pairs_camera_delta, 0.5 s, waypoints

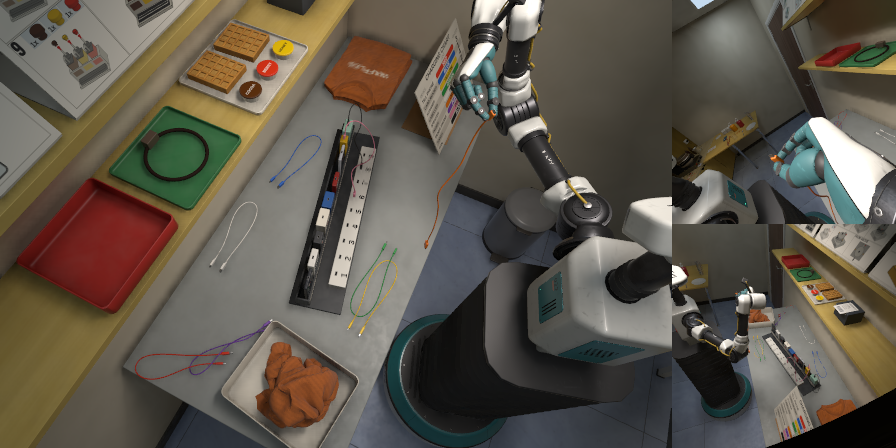R 301 -221 851, 38 93 2, -90 37 -21, 0, tips 15 39 124, 16 57 125, 7 45 66, -10 42 59, -21 41 53. Base. Camera 1352, 2 -45 -89

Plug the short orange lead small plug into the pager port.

position x=-12 y=-14 z=+31 rotation rx=+0.0 ry=+0.2 rz=+0.4 thumb thumb_x=+1 thumb_y=+5 thumb_z=-1 index index_x=+0 index_y=-4 index_z=-1 middle middle_x=+0 middle_y=+0 middle_z=+0 ring ring_x=+0 ring_y=+0 ring_z=+0 little little_x=+0 little_y=+0 little_z=+0 | base forward=+0 left=+0 turn_left=+0.0
